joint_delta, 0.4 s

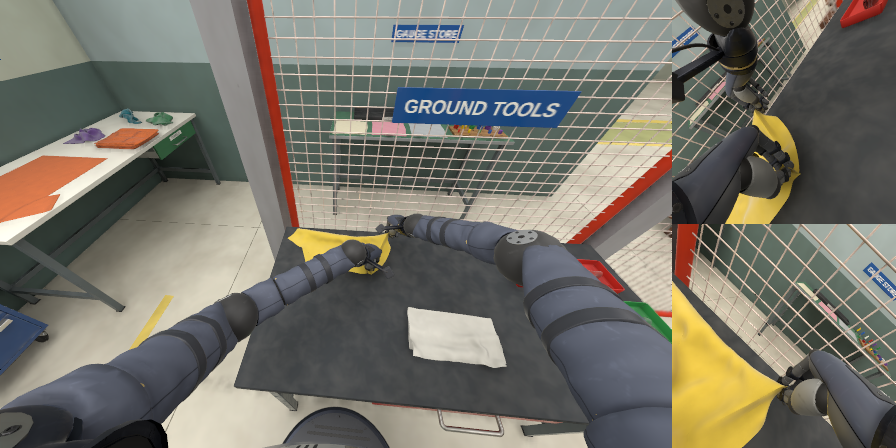R joints 76 15 -123 44 66 -17 53, 739 -154 919, 11 2 -99, 98 19 11, 0, tips 14 50 122, 23 54 127, 3 45 124, -12 47 122, -28 49 109. L joints 42 4 -61 67 22 -52 26, 587 -76 909, 2 -2 -100, -85 52 -3, 0, tips 13 -46 121, 21 -54 126, 3 -56 125, -13 -48 122, -28 -49 109. Torso joints 864. Base. Head 5 45. Camera 131 7 1578, 70 6 -71, 9 -100 0

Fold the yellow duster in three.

R509534542560415477547500t505528484i496477490m502493496r500501500l500501500 L509532502548540488465500t507475486i499519491m501511495r500501500l500500500 B500500500
